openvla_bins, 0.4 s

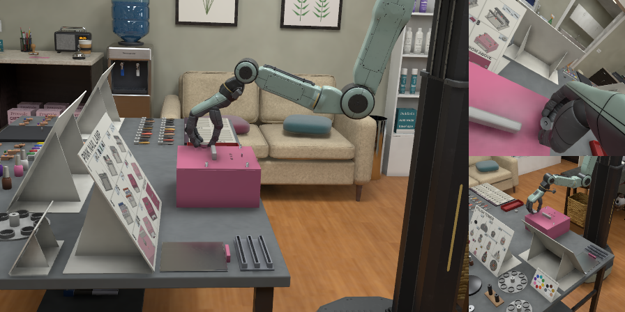R -95 -43 1756, -4 96 27, -98 -8 16, 27, tips 16 33 148, 28 79 149, 5 78 149, -17 76 145. Base. Camera 577, 4 -96 -27

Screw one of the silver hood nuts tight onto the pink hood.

128 128 130 128 126 128 71 129 127 128 128 129 128 128 129 128 128 130 128 128 128 128
